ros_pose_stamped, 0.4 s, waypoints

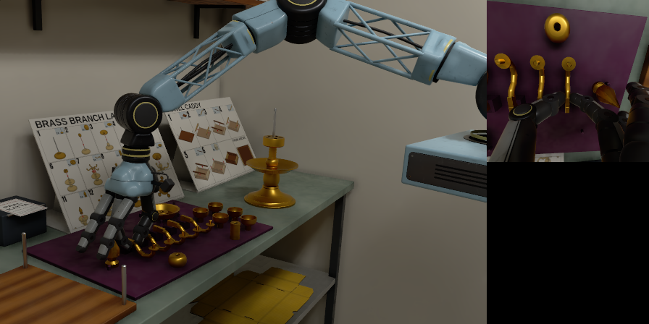R 619 568 44, -2 7 -100, -16 98 7, 4, tips 0 -16 175, 30 109 169, 0 12 178, -30 110 169. Camera -275 1194 476, 66 -72 -23, -73 -68 5
pose: {position: {x: 0.6190, y: 0.5677, z: 0.0437}, orientation: {x: 0.080, y: -0.996, z: -0.036, w: 0.007}}
gripper: {position: 0.0042}
thumb: {thumb_x: 0.0000, thumb_y: -0.0158, thumb_z: 0.1754}
index: {index_x: 0.0303, index_y: 0.1090, index_z: 0.1686}
middle: {middle_x: 0.0000, middle_y: 0.0117, middle_z: 0.1777}
ring: {ring_x: -0.0303, ring_y: 0.1097, ring_z: 0.1692}

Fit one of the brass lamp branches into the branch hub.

pose: {position: {x: 0.6192, y: 0.5680, z: 0.0664}, orientation: {x: 0.080, y: -0.996, z: -0.031, w: 0.006}}
gripper: {position: 0.0000}
thumb: {thumb_x: 0.0000, thumb_y: 0.0026, thumb_z: 0.1669}
index: {index_x: 0.0303, index_y: 0.0971, index_z: 0.1753}
middle: {middle_x: 0.0000, middle_y: -0.0149, middle_z: 0.1632}
ring: {ring_x: -0.0303, ring_y: 0.1037, ring_z: 0.1727}
